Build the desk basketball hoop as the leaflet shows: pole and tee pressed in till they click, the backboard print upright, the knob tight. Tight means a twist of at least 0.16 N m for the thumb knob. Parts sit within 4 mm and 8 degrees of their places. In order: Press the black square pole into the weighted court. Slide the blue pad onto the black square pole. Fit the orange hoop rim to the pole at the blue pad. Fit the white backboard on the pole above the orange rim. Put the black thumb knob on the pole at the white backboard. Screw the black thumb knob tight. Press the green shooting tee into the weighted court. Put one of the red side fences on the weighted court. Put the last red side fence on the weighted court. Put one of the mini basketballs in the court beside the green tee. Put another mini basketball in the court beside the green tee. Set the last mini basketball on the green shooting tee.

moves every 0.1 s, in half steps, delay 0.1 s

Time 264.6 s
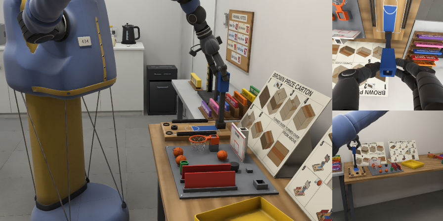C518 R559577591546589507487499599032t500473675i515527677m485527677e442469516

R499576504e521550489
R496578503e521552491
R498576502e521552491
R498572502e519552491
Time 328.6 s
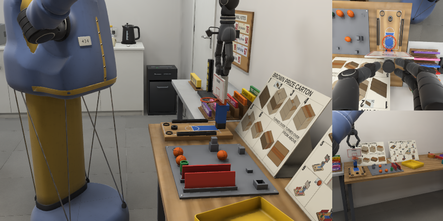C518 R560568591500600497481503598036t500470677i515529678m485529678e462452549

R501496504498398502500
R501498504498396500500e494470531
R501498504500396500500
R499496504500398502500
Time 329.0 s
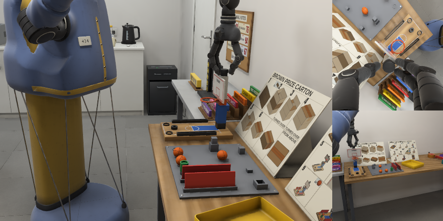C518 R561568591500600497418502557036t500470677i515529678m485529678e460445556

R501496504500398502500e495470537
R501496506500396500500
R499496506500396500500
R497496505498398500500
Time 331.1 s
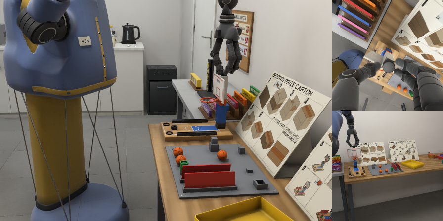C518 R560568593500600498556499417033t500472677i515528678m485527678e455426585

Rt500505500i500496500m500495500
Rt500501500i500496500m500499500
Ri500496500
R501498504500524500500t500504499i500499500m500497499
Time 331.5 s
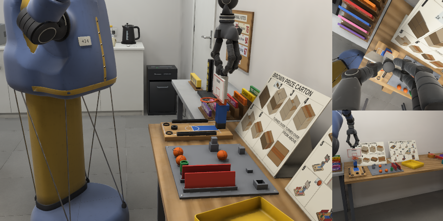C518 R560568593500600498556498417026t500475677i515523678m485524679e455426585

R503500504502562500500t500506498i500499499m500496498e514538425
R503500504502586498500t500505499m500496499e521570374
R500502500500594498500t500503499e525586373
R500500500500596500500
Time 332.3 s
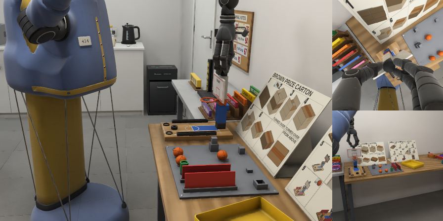C518 R560567593501600498443499418024t500477677i515523678m485524679e459443557

R500500500500598498500
R498502502500594500500
R498500502500588500500e514534482
R498500502500586500500e509518493
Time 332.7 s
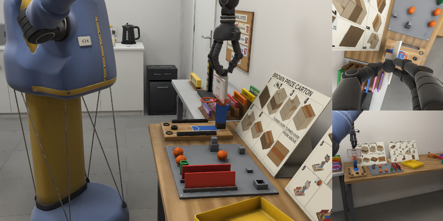C518 R561567592501600498403501476024t500477677i515523678m485524679e462451550

R498500502500590498500
R498500502500594498500e512530484
R498502502500596498500
R498502502500590500500e510526488
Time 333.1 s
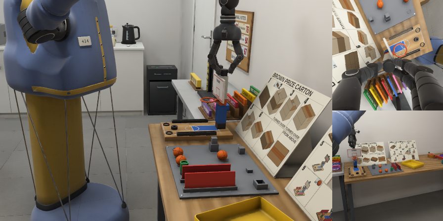C518 R561567592501600498410502543024t500477677i515523678m485523678e463456547

R498500502500568500500e505500505
R499500504500548500500e503494508
R499500504500542500500
R498500502500542500500e501498506
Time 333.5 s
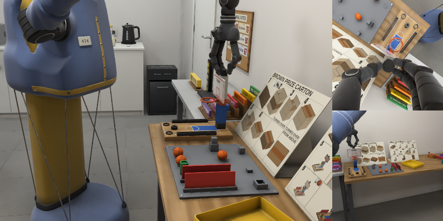C518 R560567591500600497441502581024t500476677i515523678m485523678e463457547

R498500502500540498500e497490510
R499500504500540498500
R499500504500542500500
R498500502500542500500i500498499m500497499e507514493
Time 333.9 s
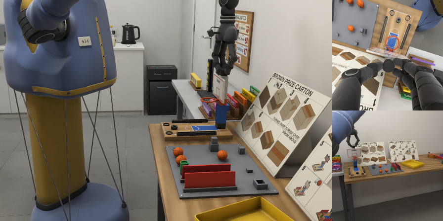C518 R560568591500600497469503595024t500476677i515523678m485523678e463456547

R498500502500542500500e502500500
R499500504500536500500e499488510
R499500504500520500500
hold
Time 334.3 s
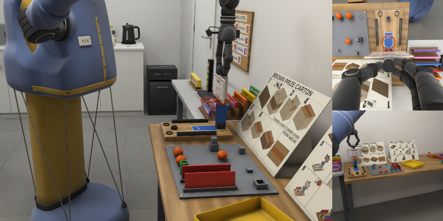C518 R560568591500600497497503600024t500476677i515523677m485523678e463455547

R500500502
hold
Rt500503499i500499500m500498499
Rt500501500m500499500
Rt500499500i500501500m500501500
Rt500497500i500503500m500502500
Rt500496500i500504500m500504500
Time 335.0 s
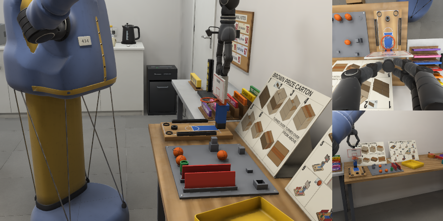C518 R560568591500600498497502600026t500475677i515524677m485524678e463455548

Rt500496500i500504500m500504500
Rt500497500i500502500
hold
hold
hold
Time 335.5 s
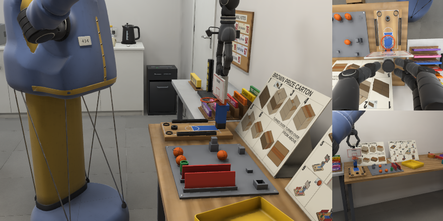C518 R560568591500600498497502600035t500470677i515527677m485528678e463455548

Rt500506500i500496501m500494500
hold
Rt500506500i500496501m500494500
Ri500495500m500494500
Rt500503499i500498499m500498499
R498498502500504500500t500508497i500495498m500495498
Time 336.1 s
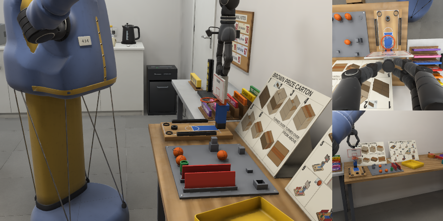C518 R560568591500600498497502600026t500475678i515524679m485523679e463455548

R498498502500508498500t500514495i500491497m500491497
R498498502500508498500t500515494i500489496m500489496
R499496504500508500500m500489496
R499496504500508500500t500514495m500488496
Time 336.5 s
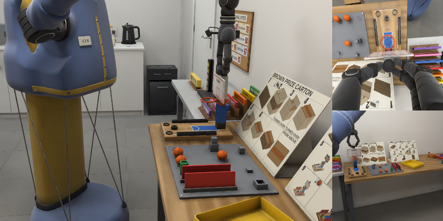C518 R560568591501600498501502600023t500477677i515523678m485522678e463455547

R498498502500498500500i500489497
R498498502
hold
hold
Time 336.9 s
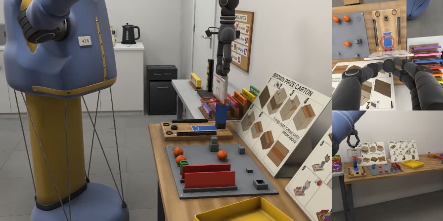C518 R560568591500600498502502600023t500477677i515523678m485522678e463456546

hold
R499498504500502500500
R499498504500506500500
hold
hold
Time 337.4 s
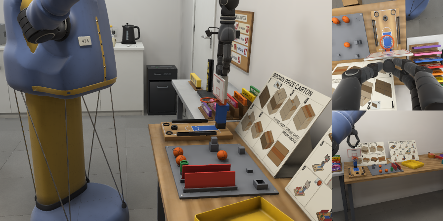C518 R560568591500600498504502600023t500477677i515523678m485522678e463456546

R498498502498504500500
R498498502498506500500
hold
R498498502500502498500
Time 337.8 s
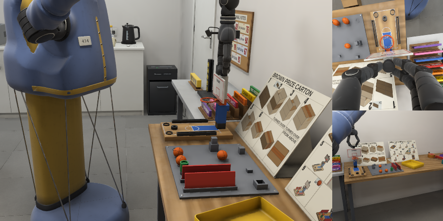C518 R560568591500600498507502600023t500477677i515523678m485522678e463456547

hold
hold
R499498504500504500500
R499498504500508500500
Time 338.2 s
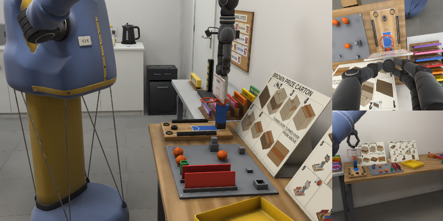C518 R560568591501600498507502600023t500477677i515523678m485522678e463456546

hold
hold
R498498502500504500500
R498498502500508500500
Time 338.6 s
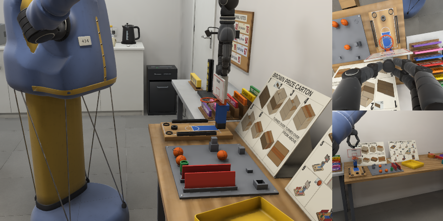C518 R560568591501600498510502599023t500477677i515523678m485522678e463457546

hold
hold
R499498504498504500500
R498498502498508500500
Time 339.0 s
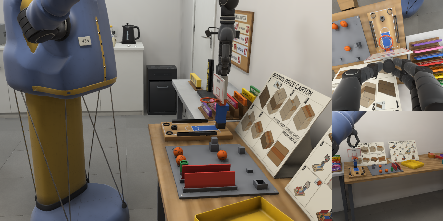C518 R560568591501600498514502599023t500477677i515523678m485522678e463457545

hold
hold
R498498502500502500500
R499498504500504500500
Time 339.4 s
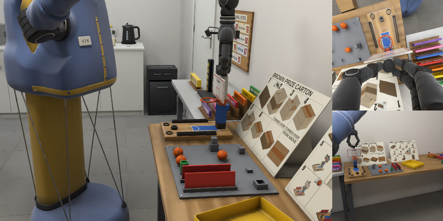C518 R560568591500600498516502599023t500477677i515523678m485522678e463457545

R499498504500504500500
hold
hold
R498498502500502500500
R498498502500504500500
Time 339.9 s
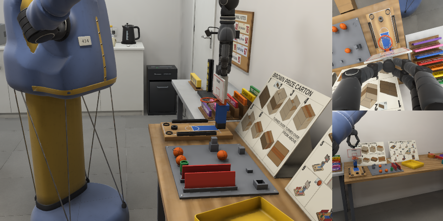C518 R560568591500600498518502598023t500477677i515523678m485522678e463458545

hold
hold
R499498504498504500500
hold
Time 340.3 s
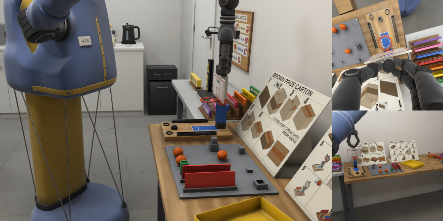C518 R560568591500600498519502598023t500477677i515523678m485522678e463458545

hold
hold
R498498502500506498500t500518493i500486495m500486495e501496504
R498498502500510498500t500519493i500485495m500485495e499490508
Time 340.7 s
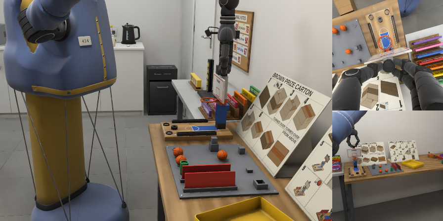C518 R560568591500600498521502598022t500477677i515523678m485522678e463458545

R498498502500510500500t500520492e499490510
R498496502500510500500e501492510
Re503496506
hold
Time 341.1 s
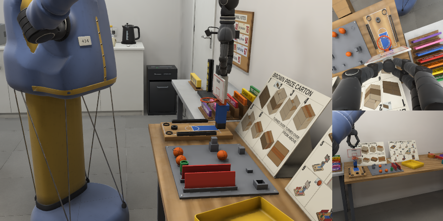C518 R560568591500600498527502596022t500478677i515522678m485522678e462455547

hold
hold
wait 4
R498496502500506500500
R498496502500508500500
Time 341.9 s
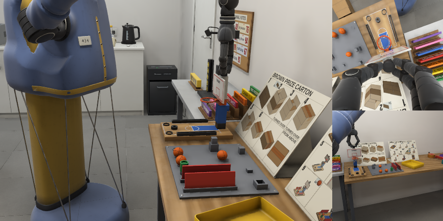C518 R560568591500600498528502596022t500478677i515522678m485522678e462454547

R498496502500506500500t500517493i500486495m500486495
Rt500513495i500489496m500489496
hold
Rt500516494i500487496m500488496
R499496504498502500500t500519493i500485495m500485495
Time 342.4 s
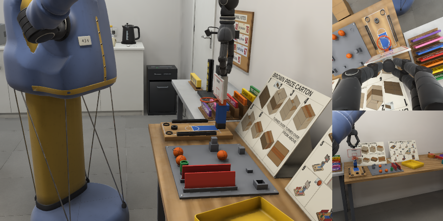C518 R560568591500600498531502595022t500477677i515523678m485521678e462455547

R499496504498504500500t500519492i500484494
R498496502500508500500
hold
hold
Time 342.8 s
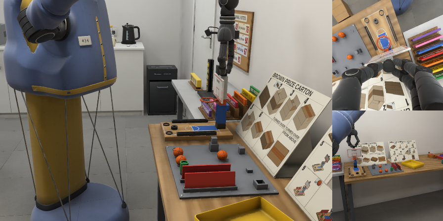C518 R560568591500600498534502594022t500478676i515522678m485521678e462455547

hold
R499496504498504500500
R499496504498508500500
hold
hold
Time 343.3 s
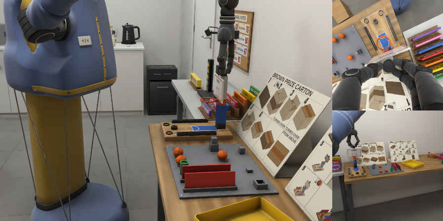C518 R559568591500600497537502593022t500478676i515522678m485521678e463455547

R498496502500506500500
R498496502500510500500
hold
hold
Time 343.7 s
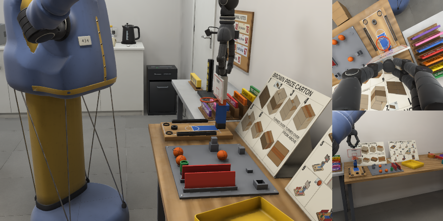C518 R559568591500600498540502592022t500478676i515522678m485521678e463456546

R499496504500506500500
R499496504500508498500
R500496502500506498500
hold
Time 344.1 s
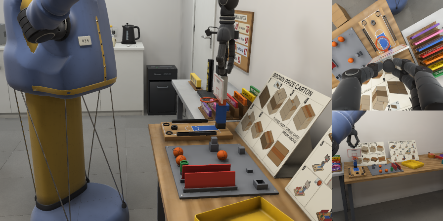C518 R559568591500600498543502590022t500478676i515522678m485521678e462456546

hold
R499496504
hold
R498496502498506500500
R498496502498510500500
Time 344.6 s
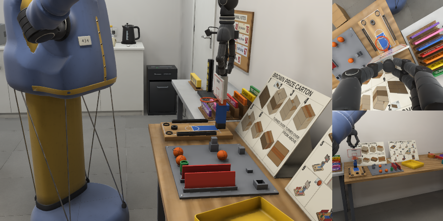C518 R559568591501600498543501590022t500478676i515522678m485522678e462456545

hold
hold
R498496502500506500500
R498496502500510500500
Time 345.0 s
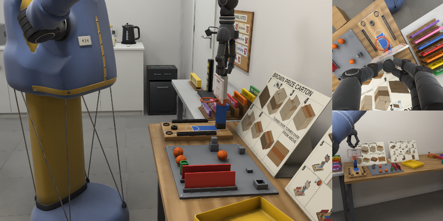C518 R559568591501600497546502589022t500478676i515522678m485522678e463456546

hold
Rt500517494i500487496m500486495
Rt500513496i500489497m500489496
hold
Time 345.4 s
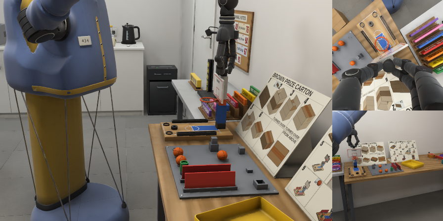C518 R559568591500600498550502586022t500477677i515523678m485521678e463457545

hold
R499498504500504500500t500514495
R499498504500508500500
hold
hold
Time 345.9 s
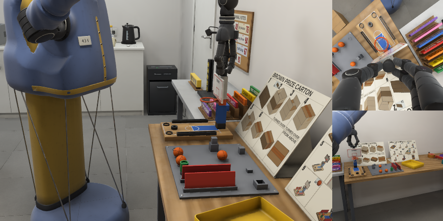C518 R559568591500600498553502585022t500477677i515523678m485521678e463457545

hold
hold
hold
R501498504
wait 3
R498498502500504500500
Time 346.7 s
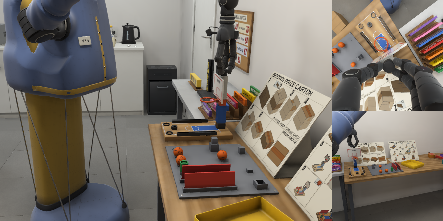C518 R559568591500600498553502585022t500477677i515523678m485521678e463457545

R498498502500508500500
hold
hold
R499498504500504500500e503500504
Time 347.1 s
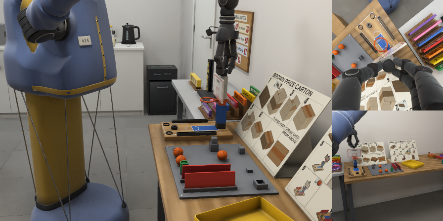C518 R559568591500600498556502583022t500477677i515523678m485521678e463458545

R499498504500508500500
hold
hold
R500498502500514500500e501496508
